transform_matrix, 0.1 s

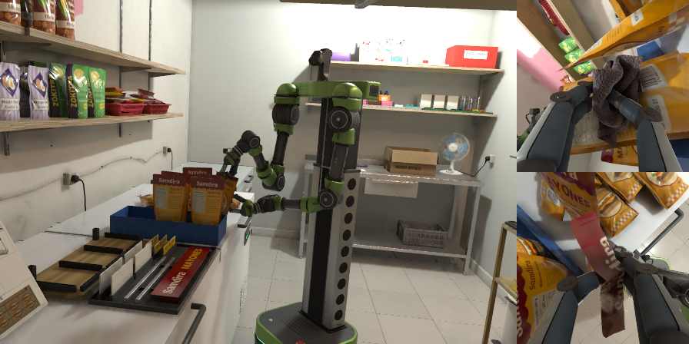R 470 -176 1094, 7 -42 -90, -99 -17 0, 0, tips 0 13 132, 12 17 152, -12 17 152. L 445 -195 972, 82 -48 32, 51 32 -80, 0, tips 0 10 144, 12 -8 148, -12 -6 147. Base. Camera 1457 1576 1477, -55 -82 -17, -83 55 6
right matrix: 0.152 -0.986 0.072 0.470 -0.892 -0.169 -0.420 -0.176 0.426 0.000 -0.905 1.094; gripper: 0.000; thumb: 0.000 0.013 0.132; index: 0.012 0.017 0.152; middle: -0.012 0.017 0.152
left matrix: -0.279 0.507 0.816 0.445 -0.817 0.321 -0.479 -0.195 -0.505 -0.800 0.325 0.972; gripper: 0.000; thumb: 0.000 0.010 0.144; index: 0.012 -0.008 0.148; middle: -0.012 -0.006 0.147
base: 0.000 0.000 0.000

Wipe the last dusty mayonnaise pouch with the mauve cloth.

right matrix: 0.151 -0.986 0.068 0.469 -0.893 -0.166 -0.418 -0.176 0.423 0.002 -0.906 1.097; thumb: 0.000 0.014 0.137; index: 0.012 -0.013 0.138; middle: -0.012 -0.013 0.138
left matrix: -0.294 0.512 0.807 0.439 -0.812 0.313 -0.493 -0.188 -0.505 -0.800 0.323 0.915; thumb: 0.000 -0.010 0.134; index: 0.012 0.013 0.137; middle: -0.012 0.013 0.138
